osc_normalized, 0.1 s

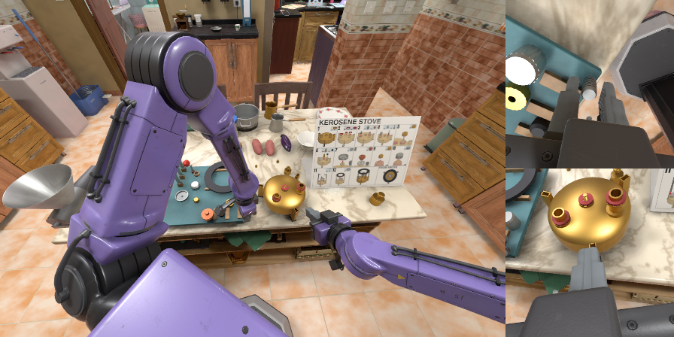R 451 25 163, 53 63 -57, 77 -64 0, 0. L 375 228 67, 0 0 -100, -57 -82 0, 24. Base. Head 31 49. Camera 117 40 702, 56 34 -75, 51 -86 0

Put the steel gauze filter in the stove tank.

[0.000, 0.000, 0.000, 0.000, 0.000, 0.000, 1.00, 0.000, 0.000, 0.000, 0.000, 0.000, 0.000, 0.76, 0.000, 0.000, 0.000, 0.000, 0.000]
